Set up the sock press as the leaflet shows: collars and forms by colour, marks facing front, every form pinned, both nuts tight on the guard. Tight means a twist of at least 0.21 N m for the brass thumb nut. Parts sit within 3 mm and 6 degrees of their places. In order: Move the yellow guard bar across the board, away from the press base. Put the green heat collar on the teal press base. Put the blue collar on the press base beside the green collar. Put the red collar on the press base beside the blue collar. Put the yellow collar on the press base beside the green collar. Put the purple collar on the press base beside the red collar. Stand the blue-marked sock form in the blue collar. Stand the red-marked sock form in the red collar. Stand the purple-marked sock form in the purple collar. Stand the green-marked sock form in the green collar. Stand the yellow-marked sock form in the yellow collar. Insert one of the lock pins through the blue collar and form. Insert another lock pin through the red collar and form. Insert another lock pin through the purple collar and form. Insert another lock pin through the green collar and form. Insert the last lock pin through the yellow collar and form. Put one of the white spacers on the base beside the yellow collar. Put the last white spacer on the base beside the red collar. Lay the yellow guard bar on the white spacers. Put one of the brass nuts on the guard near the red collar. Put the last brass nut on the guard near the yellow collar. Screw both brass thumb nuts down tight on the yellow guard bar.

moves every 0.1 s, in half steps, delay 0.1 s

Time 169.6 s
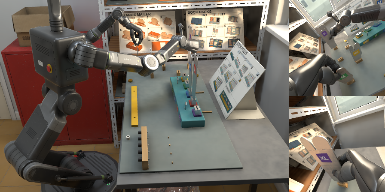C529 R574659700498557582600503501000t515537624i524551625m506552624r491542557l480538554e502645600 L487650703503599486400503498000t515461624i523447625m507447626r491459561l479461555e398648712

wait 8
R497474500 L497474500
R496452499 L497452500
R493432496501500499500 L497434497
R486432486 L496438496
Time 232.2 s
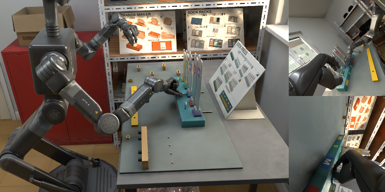C529 R545685591582557507491500600003t515533624i516559625m507544565r491541558l479539553e456677512 L483637671537580452466559573027t515474625i524432625m506432626r490460566l479461560e402662708

hold
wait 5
R496498499500500503500
R493494498500502506500
R492488500498504510500
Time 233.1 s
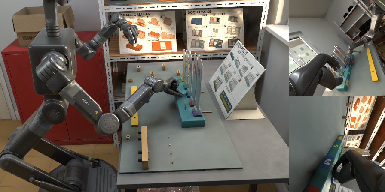C529 R545685590582557507491500600003t515533624i516559625m507544565r491541558l480538554e456676512 L483637671537580452466559573027t515474625i524432625m506432626r490460566l479461560e402662708

R493482501500506514500
R496480504498506516500
R497482503500506514500
R499488501498504510500
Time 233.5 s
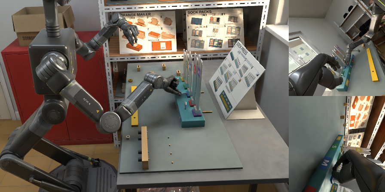C529 R543683591577564504495500600003t516533624i516559625m507544565r491541558l480538554e458675514 L483637671537580452466559573027t515474625i524432625m506432626r490460566l479461560e402662708

hold
hold
hold
R500494497
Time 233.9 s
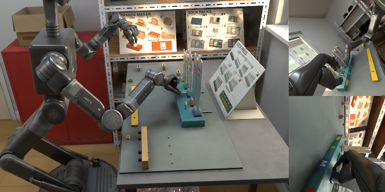C529 R543682591574567502496500600003t516533624i516559625m507544565r491541558l480538554e460674515 L483637671537580452466559573027t515474625i524432625m506432626r490460566l479461560e402662708

R503492497501498499500
hold
R506496497
R509498497
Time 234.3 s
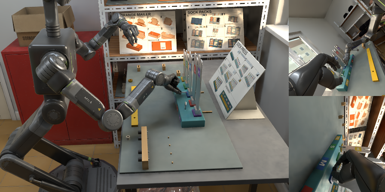C529 R544681591574567503496500600003t516533624i516559625m507544565r491541558l480538554e460674515 L483637671537580452466559573027t515474625i524432625m506432626r490460566l479461560e402662708

R510498499
R507498499
hold
hold
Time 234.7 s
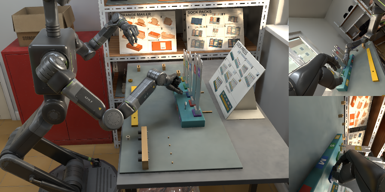C529 R546681591574567503496500600003t516533624i516559625m507544565r491541558l480538554e461673515 L483637671537580452466559573027t515474625i524432625m506432626r490460566l479461560e402662708

hold
R501498499
R506498497
R516498499
R523498497
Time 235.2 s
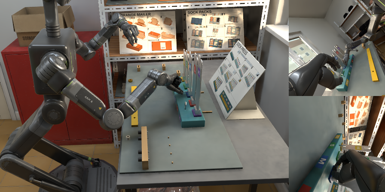C529 R546681591574567503496500600003t516533624i516559625m507544565r491541558l480538554e461672516 L483637671537580452466559573027t515474625i524432625m506432626r490460566l479461560e402662708

R527498499
R527498499
R518498499
R511496497
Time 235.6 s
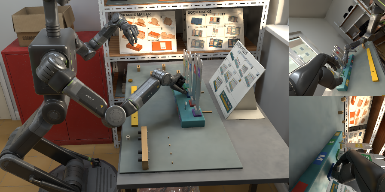C529 R552681591574567503496500600003t516533624i516559625m507544565r491541558l480538554e463670517 L483637671537580452466559573027t515474625i524432625m506432626r490460566l479461560e402662708

hold
hold
hold
hold
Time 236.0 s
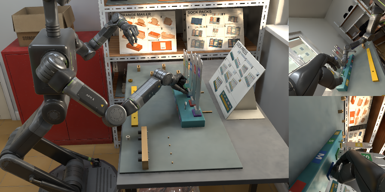C529 R552681591574567503495500600003t517533624i516559625m507544565r491541558l480538554e464670518 L483637671537580452466559573027t515474625i524432625m506432626r490460566l479461560e402662708

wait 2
Rt501506498i501494498l500499500
Rt500501500i500499500l500500501
Rt500499500i500501500l500501500
Rt500498500i500501500l500501500
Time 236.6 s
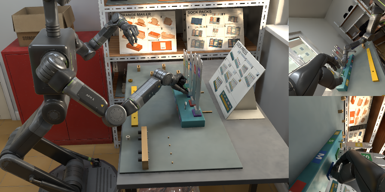C529 R552681591574567503496500600003t517533624i516559625m507544565r491541558l479538554e464670518 L483637671537580452466559573027t515474625i524432625m506432626r490460566l479461560e402662708

Rt500498500i500502500
Rt500497500i500502500
R499498499t499491500i499509500m500500502r500500502l500500502
Rt498483500i499517499m500498504r500498503l500500503
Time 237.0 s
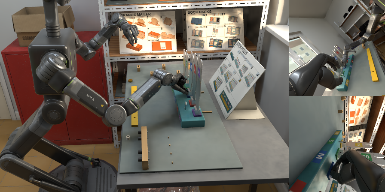C529 R553681591574567503496500600007t517530624i516562625m507544565r491541558l479539554e464670518 L483637671537580452466559573027t515474625i524432625m506432626r490460566l479461560e402662708

R497498500t498483500i499518499m500500507r500499506l500500503
R493496498t499493500i499513499m500500506l500501503
R472488497t500501500i500501500m500501505l500500502
R445480486i500496501r499500502l500500502
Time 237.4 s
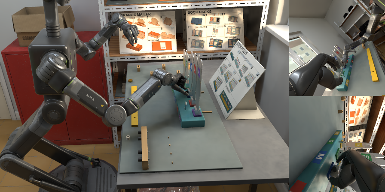C529 R552681591574567503496500600032t515515624i515580624m507543571r491540564l479539557e464670518 L483637671537580452466559573027t515474625i524432625m506432626r490460566l479461560e402662708

R427476457506498500500
R419480420510500502500r500500501e443530419
R421486393511500503500i500499500e431526400
R420490383511502503500e421518393
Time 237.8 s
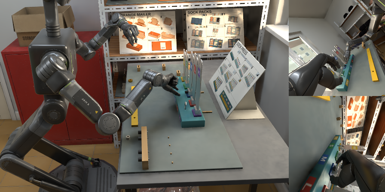C529 R539677582574567506495496600027t515518624i515576625m507543574r490540565l478539559e458674508 L483637671537580452466559573027t515474625i524432625m506432626r490460566l479461560e402662708

R424492379508502503500e417504386
R424494376508502503500e408492386
R428496375507502502500
R428498375507502502500
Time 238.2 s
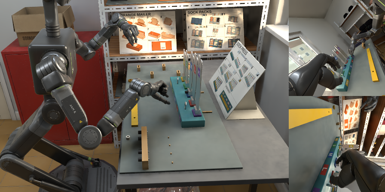C529 R524676560573567509496490599026t515518624i515576625m507543574r490540566l478539559e442676488 L483637671537580452466559573027t515474625i524432625m506432626r490460566l479461560e402662708

R428498375506502500500
R430498376506502500500e380438399
R431498377506502500500e377432413
R431500380506500500500e374438436
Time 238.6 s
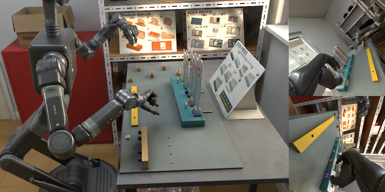C529 R510676537574567511498486599026t515518624i515576625m507543574r490540566l478539559e421667467 L483637670537580452466559573027t515474625i524432625m506432626r490460566l479461560e402662708

R431502380506500500500e372462466
R432504379506502500500e371496500
R431510375506502500500
R432516376506502500500
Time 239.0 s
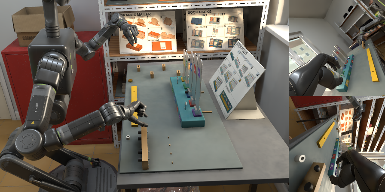C529 R497676515574566514498482598026t515518624i515576625m507543574r490540566l478539559e396660459 L482637670537580452466559573027t515474625i524432625m506432626r490460566l479461560e402662708

R435524373506502500500
R438530373506502500500
R445538378506502500500e450512529
R458544388506502500500e471506517
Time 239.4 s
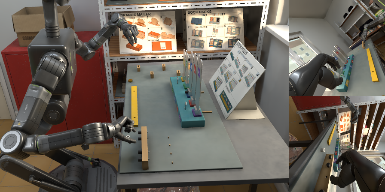C529 R484681492574565516498478598026t515518624i515576625m507543574r490540566l478539559e379665467 L482637670537580452466559573027t515474625i524432625m506432626r490460566l479461560e402662708

R490544421
R522540456
R531524486501500501500
hold
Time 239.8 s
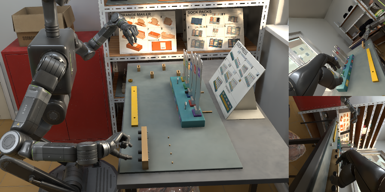C529 R483688480574565518498476597026t515518624i515576625m507543574r490540566l478539559e377667469 L482637670537580453466559573027t515474625i524432625m506432626r490460566l479461560e402662708

R504502499
hold
hold
hold
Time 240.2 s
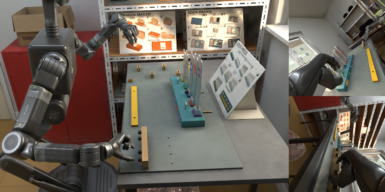C529 R484689479574565518498475597026t515518624i515576625m507543574r490540566l478539559e379667468 L482637670537580453466559573027t515474625i524432625m506432626r490460566l479461560e402662708

hold
R504500501
hold
R504500501
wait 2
R511498503t500504500i500495500
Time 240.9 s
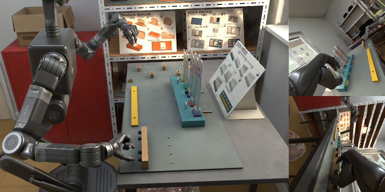C529 R484689479574565518498475597026t515518624i515576625m507543574r490540566l478539559e380667468 L482637670537580453466559573027t515474625i524432625m506432626r490460566l479461560e402662708

R523498503t500510500i500490500
R530496505499500499500t500511500i500488500
R530496502t500511500i501488500
R523498503t500510500
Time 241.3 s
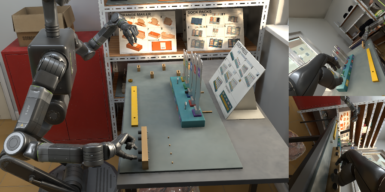C529 R488689480574565518498475597014t515526624i515567626m507543574r490540566l478539559e382667467 L482637670537580453466559573027t515474625i524432625m506432626r490460566l479461560e402662708

R518498502t500508500i501495500
R510500502t499500500i500498500
Rt500501499i500495499
Rt500506498i501491497m500500498r500501498l501500498
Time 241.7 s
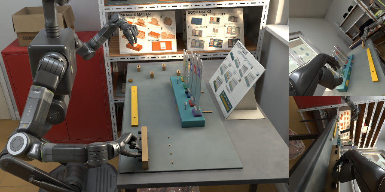C529 R491689480574565518498476597004t516533625i516561626m507543574r490540566l478539559e385667466 L482637670537580453466559573027t515474625i524432625m506432626r490460566l479461560e402662708

Rt500507498m500500497r500500497
Rt500509498i501492498m500500497l501501497
Rm500500497r500500497
Ri501492498m500500497r500500497l500500498
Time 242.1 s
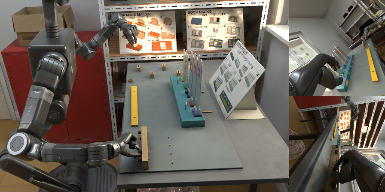C529 R491689480574564517498476597004t516532624i516558625m507544571r491540563l479539557e385667466 L482637670537580453466559573027t515474625i524432625m506432626r490460566l479461560e402662708

Rt500509497i502491497m500500497l500500498
Rt500510497i502490497m500500497r500500497l500500498
Rm500500497l500501498
Rm500500497r500501497l500501498
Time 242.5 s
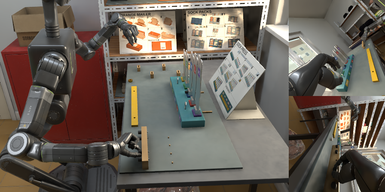C529 R491689480574564517498476597003t516533624i516558626m507544567r491540559l479540554e385667466 L482637670537580453466559573027t515474625i524432625m506432626r490460566l479461560e402662708

Ri501490496l501499500
Rl501499500
hold
Rl501499501
hold
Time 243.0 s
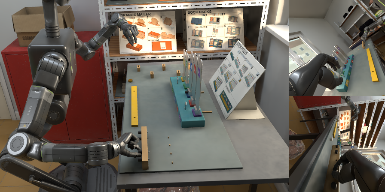C529 R491689480574564517498476597003t516533624i516558625m507544565r491541557l480539554e385667466 L482637670537580453466559573027t515474625i524432625m506432626r490460566l479461560e402662708

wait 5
R480500500e482494501
R458500499
R441500499
R439496503
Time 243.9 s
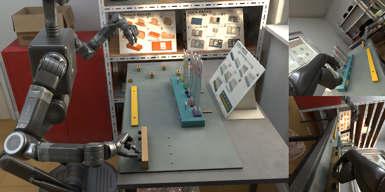C529 R486689480575564517498476597003t515533624i516558625m507544565r491541557l480539554e382667467 L482637670537580453466559573027t515474625i524432625m506432626r490460566l479461560e402662708

R457482522496496501500
R481466546493494501500
R514452578489492500500e505480482
R541452600486492500500
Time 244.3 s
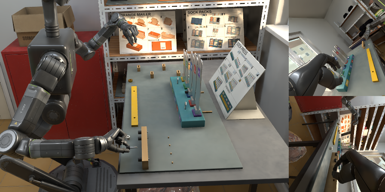C529 R479686484574565517496478598003t515533624i516558625m507544565r491541557l480539554e374666470 L482637670537580453466559573027t515474625i524432625m506432626r490460566l479461560e402662708

R563462611487494498500
R575474611490496498500
R583486611492498497500
R586494609494500497500
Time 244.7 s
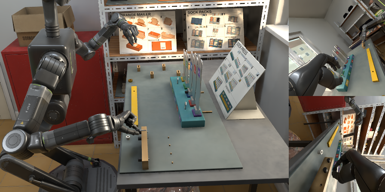C529 R490679506574566514492487599003t515533624i516558625m507544565r491541557l480539554e383662463 L482637670537580453466559573027t515474625i524432625m506432626r490460566l479461560e402662708

R585498604496502499500
R582498602496502499500
R579498602e623530529
R582498607497502497500e621566564
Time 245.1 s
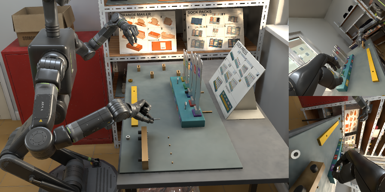C529 R506678525574566511493491599003t515533624i516558625m507544565r491541557l480539554e406657457 L482637670537580453466559573027t515474625i524432625m506432626r490460566l479461560e402662708

R583500614496502499500e622578588
R582498616494502500500e622562596
R582502616494502500500e617550606
R582504613492502500500e607536610
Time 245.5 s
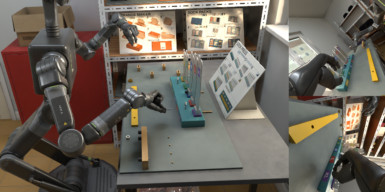C529 R521679546575566508495494600003t515533624i516558625m507544565r491541557l480539554e428669471 L483637670537580453466559574027t515474625i524432625m506432626r490460566l479461560e402662708

R582510607492502500500
R581512597492502500500
R574514570494502500500
R563510539
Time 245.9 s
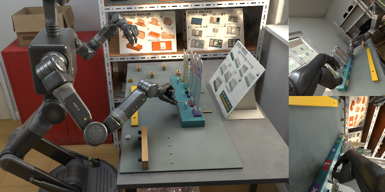C529 R537681565575567503496499600003t515533624i516558625m507544565r491541557l480539554e447674491 L483637671537580453466559573027t515474625i524432625m506432626r490460566l479461560e402662708

R542506512
hold
R504500499
hold
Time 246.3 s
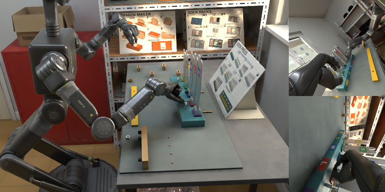C529 R544682568575566503496500600003t515533624i516558625m507544565r491541557l480539554e454673498 L483637671537580453466559573027t515474625i524432625m506432626r490460566l479461560e402662708

hold
hold
hold
R496498496
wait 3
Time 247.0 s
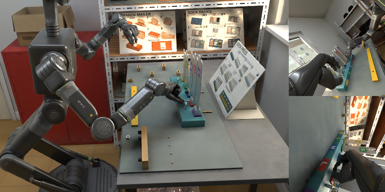C529 R544682568575566503496500600003t515533624i516558625m507544565r491541557l480539554e453673498 L483637671537580452466559573027t515474625i524432625m506432626r490460566l479461560e402662708

R500496497500502500500
R503494497499504501500
R506494497
R506496497
R509498497
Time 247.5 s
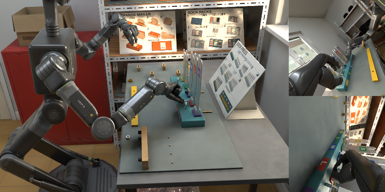C529 R544682568574567501498501600003t515533624i516558625m507544565r491541557l480539554e454672498 L483637671537580452466559573027t515474625i524432625m506432626r490460566l479461560e402662708

R510498499
R508498500
hold
hold
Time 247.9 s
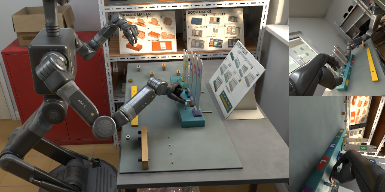C529 R546682568574567501498501600003t515533624i516558625m507544565r491541557l480539554e455672499 L483637671537580452466559573027t515474625i524432625m506432626r490460566l479461560e402662708

hold
R501498499
R507498499
R516498499
R521498499
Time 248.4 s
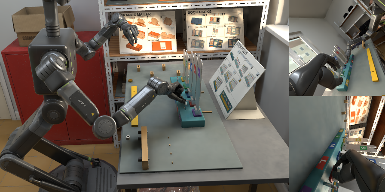C529 R546682568574567501498501600003t515533624i516558625m507544565r491541557l480539554e456672500 L483637671537580452466559573027t515474625i524432625m506432626r490460566l479461560e402662708

R527498499
R527498499
R521498499
hold
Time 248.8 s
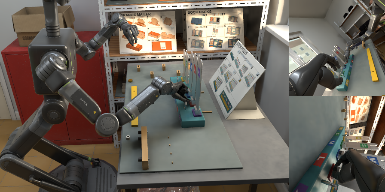C529 R551682568574567501498501600003t515533624i516558625m507544565r491541557l480539554e458670502 L483637671537580452466559573027t515474625i524432625m506432626r490460566l479461560e402662708

R503496497
hold
R500498497
hold
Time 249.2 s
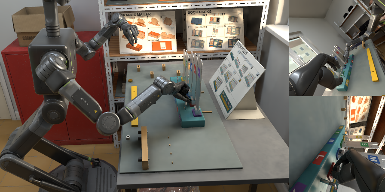C529 R553682568574567501498501600003t515533624i516558625m507544565r491541557l480539554e459669502 L483637671537580452466559573027t515474625i524432625m506432626r490460566l479461560e402662708

hold
Rt500505499i501495499
Rt499500500i500499500
Rt500499500i500501500
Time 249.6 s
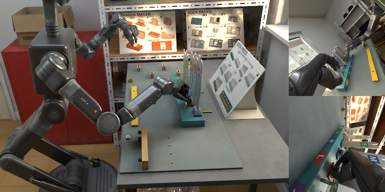C529 R553682568574567501498501600004t515533624i516559626m507544565r491541557l480539554e459669502 L483637671537580452466559573027t515474625i524432625m506432626r490460566l479461560e402662708

Rt500498500i500501500
Rt500498500i500502500
Rt500497500i500503500
R499498499t500491500i499510500m500500502r500499502l500500502
Rt499484499i499516499m500500504r499501504l500500503
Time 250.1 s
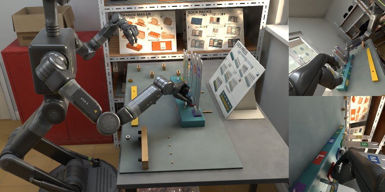C529 R553682568574567501498501600008t516530624i516562626m507544565r491541557l480539554e459669502 L483637671537580452466559573027t515474625i524432625m506432626r490460566l479461560e402662708

Rt499484499i499515499r499500505
R492496497t500494500m499500506r500499504
R469488491i500502500m499500506r500499503l500500502
R442482481i500498501r500500502
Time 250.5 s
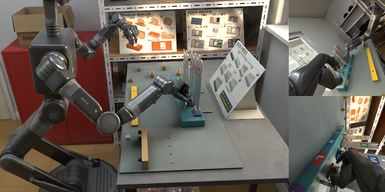C529 R552681569574567501498501600027t515518624i515578625m506543571r490540563l479538557e459669503 L483637671537580452466559573027t515474625i524432625m506432626r490460566l479461560e402662708

R416484454501500499500r500500502
R403492424500500497500r500500502l500500501e423518415
R398496401500500497500t500501500
R403496391500500497500l500501501
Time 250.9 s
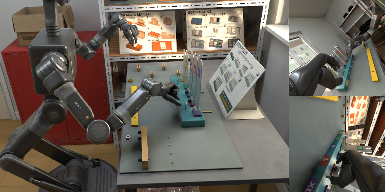C529 R540679561575566501498500600027t515517624i515576626m506543574r490540565l479538559e450672492 L483637670537580452466559573027t515474625i524432625m506432626r490460566l479461560e402662708

R408494386
R413496381501498499500
R414496377501498499500e377430388
R418496376e374414399
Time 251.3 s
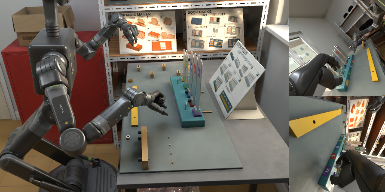C529 R520678538576565502498500600026t515518624i515576626m506543574r490540566l479539560e430668471 L483637670537580452466559573027t515474625i524432625m506432626r490460566l479461560e402662708

R424496384e378428429
R429498393e383460463
R431500392e380494491
R428504383e380514511
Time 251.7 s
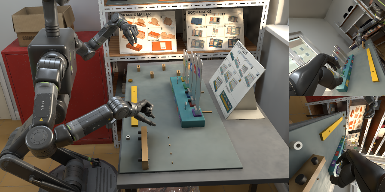C529 R507678519577564503497499600026t515518624i515576626m506543574r490540566l479539560e407655457 L482637670537580452466559573027t515474625i524432625m506432626r490460566l479461560e402662708

R427506376500500503500
R424510370
R427516373499502504500
R431522372
